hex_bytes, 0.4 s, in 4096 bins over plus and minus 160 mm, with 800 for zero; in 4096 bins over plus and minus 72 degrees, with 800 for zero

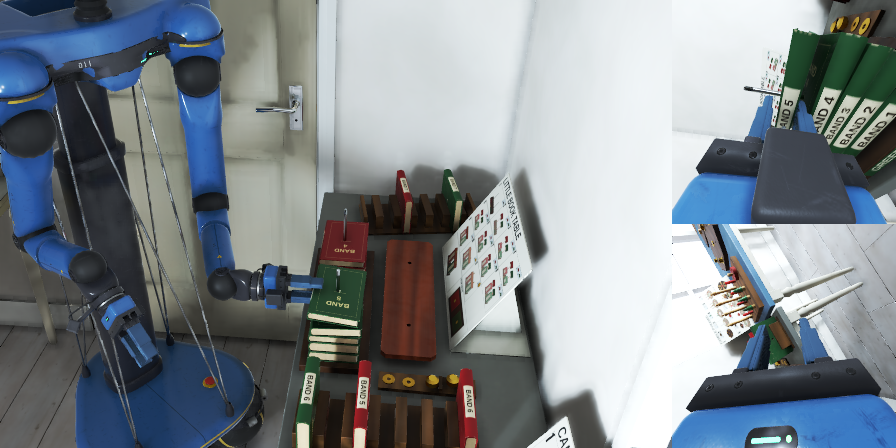R -374 1052 1043, 59 58 -56, -42 81 40, 43. L -25 1050 1258, 100 0 -8, 0 100 0, 32. Base. Camera 1209, 1 57 82, 100 -2 0

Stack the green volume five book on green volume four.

8008008008008008008C07FE8147E9800800800B4F800800800
